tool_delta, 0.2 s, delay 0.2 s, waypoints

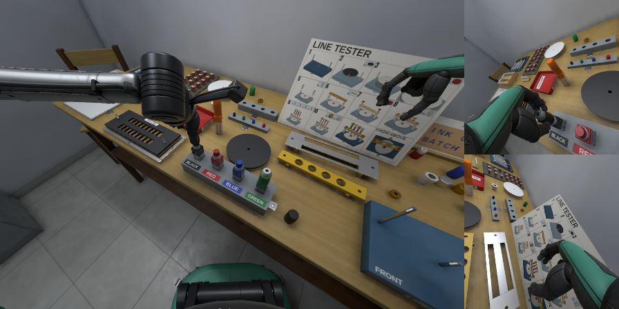R 410 227 336, 0 100 0, -23 0 97, 47, tips 15 16 125, 24 77 125, 6 78 125, -9 41 66, -21 39 60. L -100 289 297, -3 100 5, 25 6 -97, 20, tips 15 -28 124, 23 -63 125, 6 -63 125, -10 -43 56, -22 -41 51. Base. Camera 428, 0 78 63, 100 -1 0

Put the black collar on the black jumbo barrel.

R500500500500500500499t500500500i500500500m500499500r500500500l500500499 L500501513500500500485t501486496i499507498m500506497r500500500l500500500 B500500501
